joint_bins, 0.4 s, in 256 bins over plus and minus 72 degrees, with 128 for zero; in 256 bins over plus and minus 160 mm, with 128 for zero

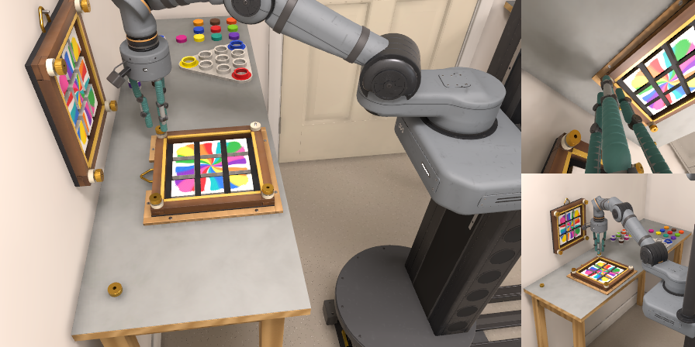R joints 7 13 59 48 -26 87 43, 683 -198 72, 0 -1 -100, -100 -1 0, 31. Torso joints 702. Camera 544 667 700, -9 -72 -69, -99 12 0

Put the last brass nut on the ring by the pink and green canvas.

128 117 116 134 127 134 92 61 128
